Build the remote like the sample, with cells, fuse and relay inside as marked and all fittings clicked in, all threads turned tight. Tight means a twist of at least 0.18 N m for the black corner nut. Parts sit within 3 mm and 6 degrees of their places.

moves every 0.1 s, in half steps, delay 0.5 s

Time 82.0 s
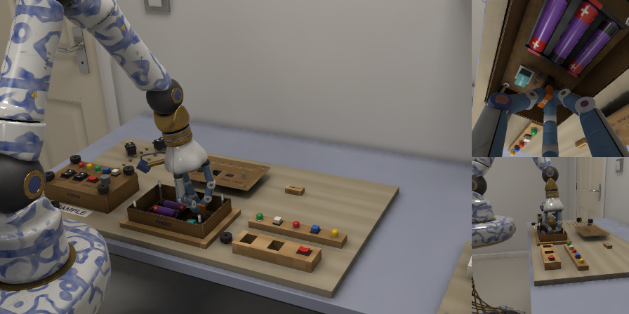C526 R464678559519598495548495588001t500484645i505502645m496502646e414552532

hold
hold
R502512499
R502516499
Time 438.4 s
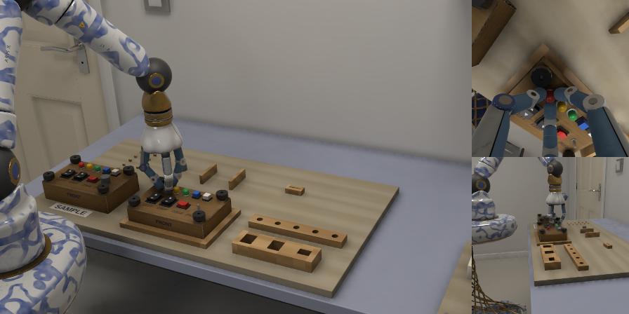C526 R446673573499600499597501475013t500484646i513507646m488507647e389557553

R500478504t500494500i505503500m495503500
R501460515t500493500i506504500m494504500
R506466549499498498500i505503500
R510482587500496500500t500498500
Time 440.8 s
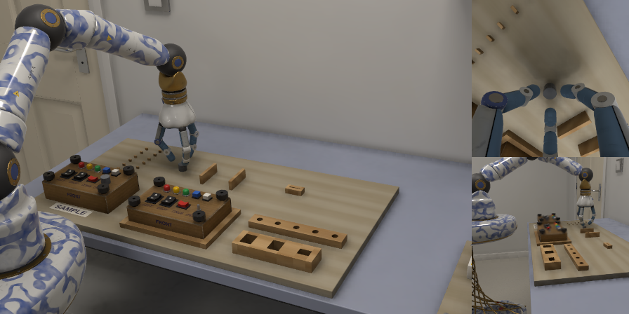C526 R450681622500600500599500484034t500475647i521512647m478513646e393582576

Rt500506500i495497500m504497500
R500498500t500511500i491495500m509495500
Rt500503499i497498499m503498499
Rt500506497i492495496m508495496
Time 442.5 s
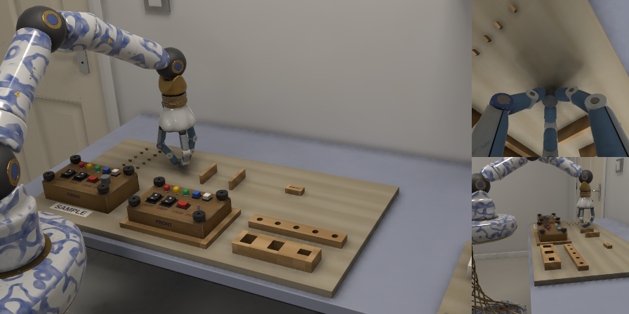C526 R450682622500600500599500484017t500483646i514508646m485509646e393583576

R505436466500494500500i493496497m508495496
R511442444498490501500
R516456424498488501500i492496496
R519472408498486501500t500507496i491495495m509494495e500452457
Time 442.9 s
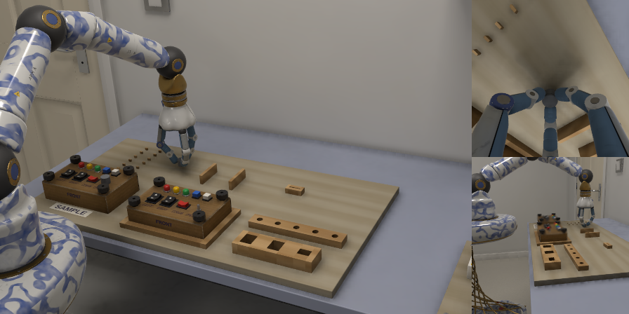C526 R450681622500600500599500484017t500483646i514508646m485509646e393583576

R519486399498482501500e504458457
R520494397499482503500t500507497e511460456
R523498393499482503500
R523500393498482501500
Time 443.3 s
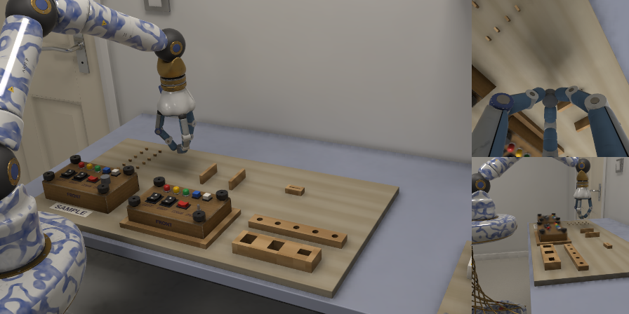C526 R452668613500600500599500490017t500483646i514508646m485509646e392573570

R521500394498482501500
R521500394498482501500
R520500397498482501500
R519498399498482501500
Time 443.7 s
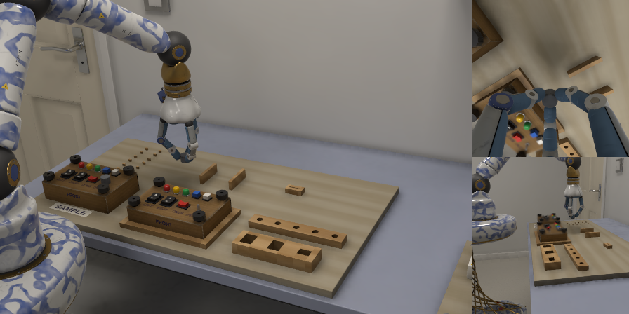C526 R455665594499600500600501501017t500483645i513508645m485508646e393563560

R516498415498486501500
R514500436498490501500
R507500467
R502500490499498498500
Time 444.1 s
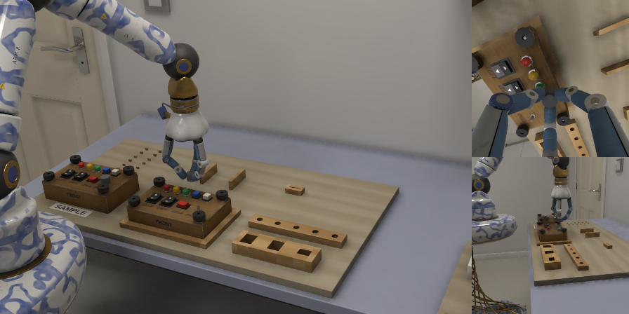C526 R460665570498600500599502515017t500483646i513508645m485508646e398556549

hold
hold
R502500499498500501500i492496497
hold
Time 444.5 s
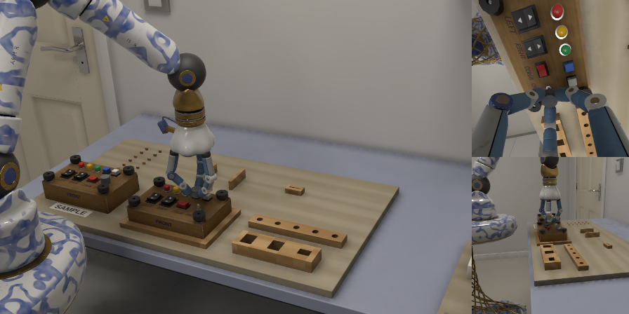C526 R464665551498600500597502526017t500483646i513508645m485508645e402552541

R500506500
R500516500
R500522500
R500520500502500499500i492495495
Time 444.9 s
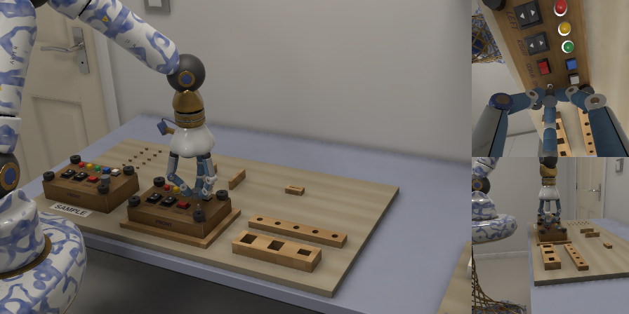C526 R464665550498600499596502527017t500483646i513508645m485508645e402552541

R500518500
R500518500
R500512500
R500504500
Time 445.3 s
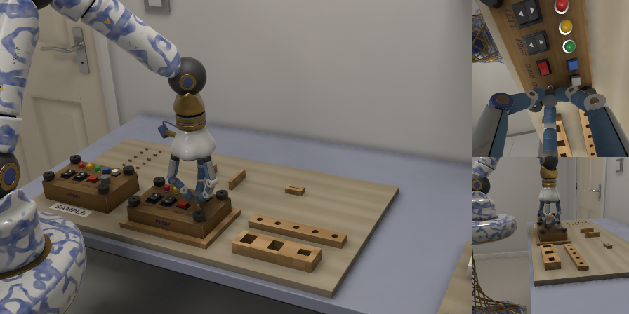C526 R464667550498600499596502527017t500483646i513508646m485508645e403553542

hold
hold
R500500500t500504498i496498498m505497498
Rt500501500i499500500m501500500
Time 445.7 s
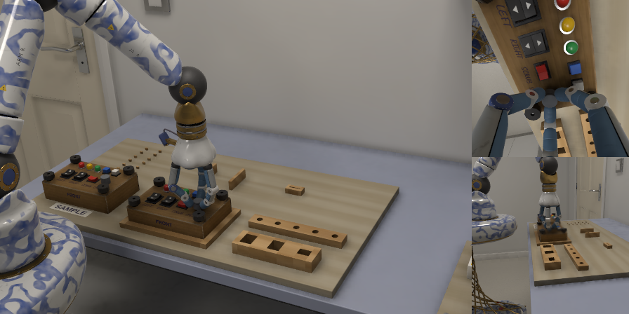C526 R464672550498600499596502527017t500483646i513508645m485508645e405554543

Rt500499500i501500500m499500500
Rt500498500i501501500m499501500
Rt500498500i502501500m498501500
Rt500497500i502501500m498501500
Ri503501500
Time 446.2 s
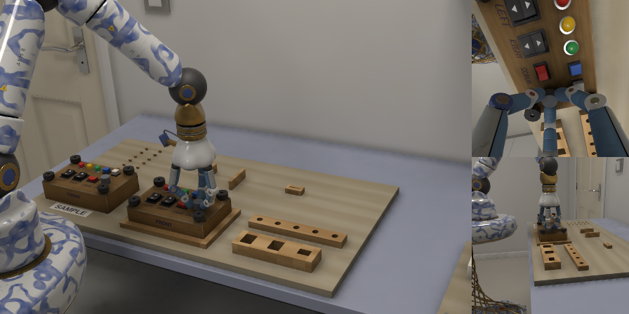C526 R464672550498600499596502527017t500483646i514508645m485508646e405555543

Rt500498500i503502500m498501500
Rt500498500i503502500
Rm499501500
Ri502501501
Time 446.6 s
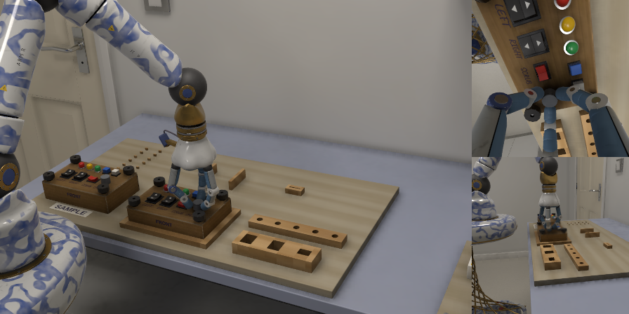C526 R464672550498600499596502527021t500481646i515509646m483509646e405555543

hold
hold
R500488500t500504500i496498500m503498500e492498502
R500474500
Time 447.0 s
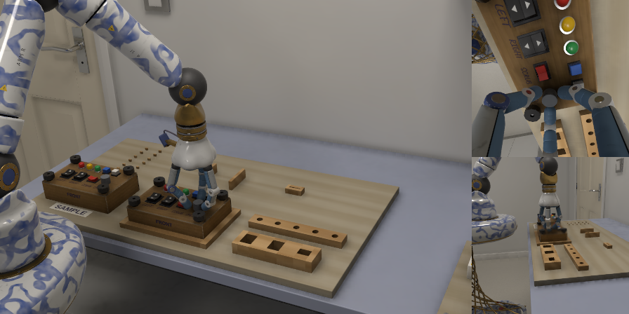C526 R464672550498600499596502527027t500478646i518510646m481511646e405555543

R498470501t500504501i495497500m504498501
R497474499501500497500t500504500i496497500m504498500
R499486498t500505500i496498500m504498500
Rt500505500i495497500m505497500
Rt500505500i495498500m504498500
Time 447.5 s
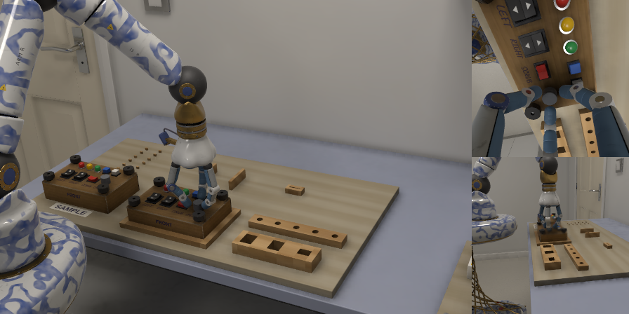C526 R464671550498600499596502527028t500478646i520511647m481511646e405554544

Rt500505500i495497500m504498500
Rt500503499i496498498m504498498
Rt500502500i498499500m502499500
Rt500505498i493496497m506496497
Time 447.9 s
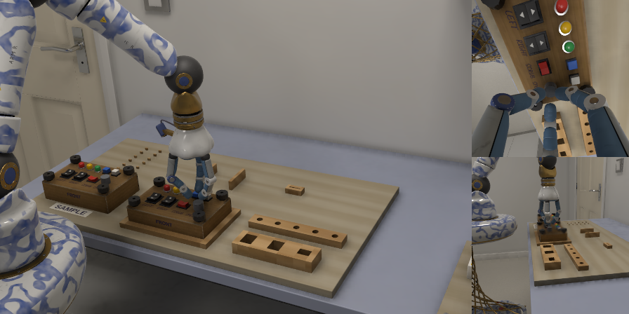C526 R464666550500600500596500527015t500485646i514508647m486508647e402552541

Rt500511494i486492491m514492491
Rt500501499i498499499m502499499
Rt500498501i502501501m498501501
Rm498501502
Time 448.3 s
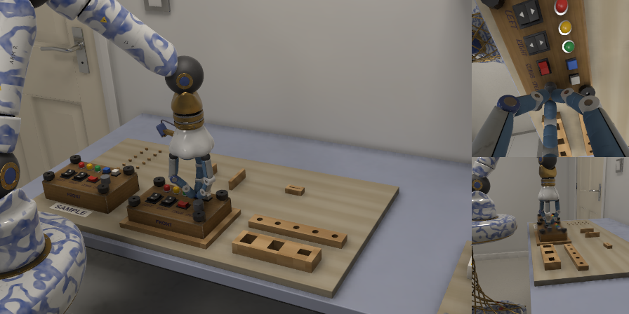C526 R464666550500600500596500527004t500490646i508505646m491505646e402552541

hold
R500506500
R504516498502498499500
R504524498
R502522499
R500516500
R500516500i501501501
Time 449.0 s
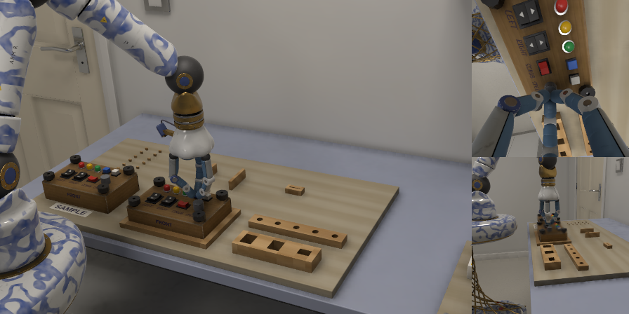C526 R464666550500600500596500527003t500490646i507504646m491505646e402552541

Rt500499501m499501501
Rt500501500i498499499m502499499
Rt500504498i493496496m507496496
R500516500t500508496i489494493m511494493
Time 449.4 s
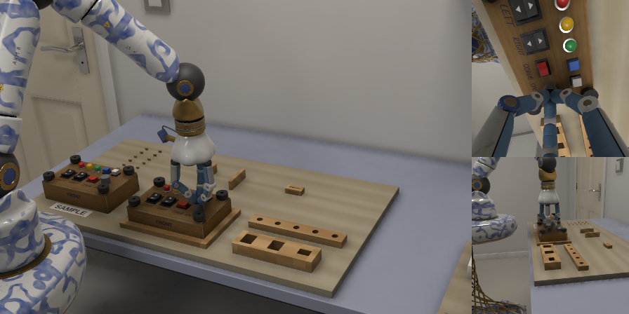C526 R465669550500600501596500527001t500491646i507504646m492504646e404553542

R501518502t500508496i488493493m512493493
Rt500511495i485491491m515492491
R503518501t500513493i483490488m517490488
Ri482490488m518490488
Ri483490488m517490488
Rt500512494m516491489
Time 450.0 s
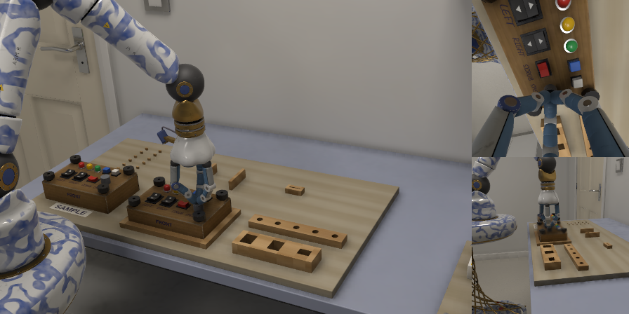C526 R464669550500600501596500527000t500493644i506504645m494504644e404553542

R503508505500502500500i484491489
R505492509500506500500
R509484522499516498500
R515486537499532498500t500510494i485492490m515492490
R519500544500538500500t500497502i503502502m497502502
R516512539500532500500t500501500i497498499m503498499
R511514526500522500500t500506497i491495495m509495495
R504514512t500499501i501501501m499501501
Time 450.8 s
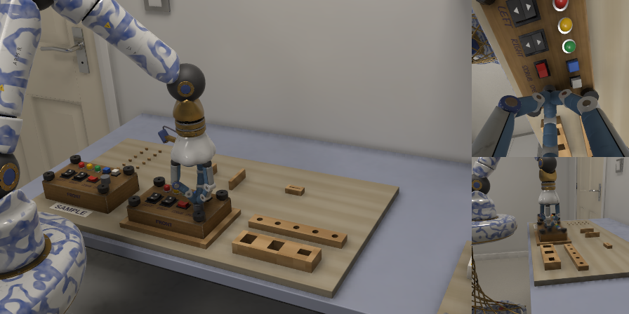C526 R465669551500600501597500525000t500493645i505503645m494503644e403554542

R501512502
R499506498502496499500i502501501
R499504498502494499500
R500506500500492500500
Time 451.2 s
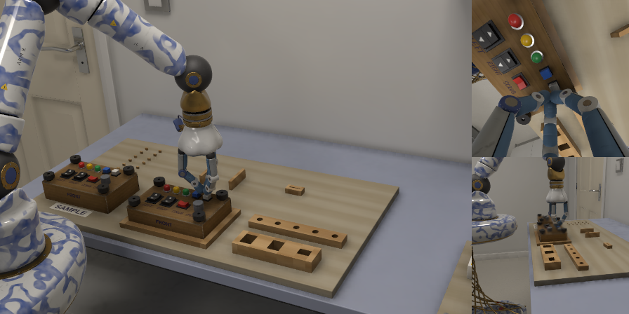C526 R468669559500600500600500501000t500491646i507504646m493504646e404557549

R500512500
R500520500t500498501m498501501
R500522500
hold
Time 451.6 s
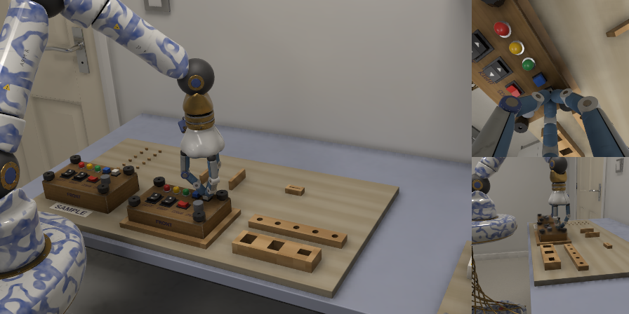C526 R469671560500600500600500498001t500491646i508505647m493504646e405559551

hold
R500498500t500497502m498500502
R498478501500504500500
R489476506500530500500m498500502e475492504
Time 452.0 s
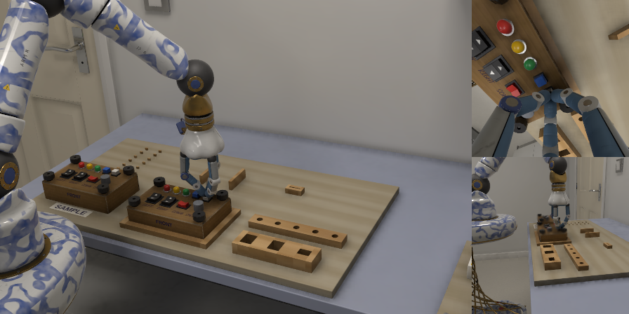C526 R469671560500600500600500501001t500492646i508505647m493505646e405559551

R477484512500556500500t500500499m501500500e468500517
R474498516500566500500t500501499e468504521
R479502511500554500500
R488502504500526500500
